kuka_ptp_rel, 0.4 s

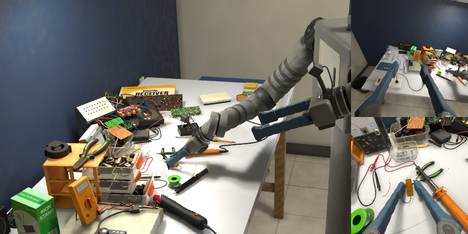R joints 27 29 -50 104 27 -106 -71, 594 -240 25, 65 -34 -68, -46 -89 0, 26. L joints 3 55 57 130 -123 108 -36, 415 449 477, 86 -35 -39, -38 -92 -3, 65. Camera 670 1521 1009, -5 -91 -42, -99 8 -6

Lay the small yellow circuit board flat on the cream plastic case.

R: PTP_REL {A1 0.09, A2 -0.04, A3 -0.28, A4 -1.00, A5 -0.08, A6 1.07, A7 -0.21}
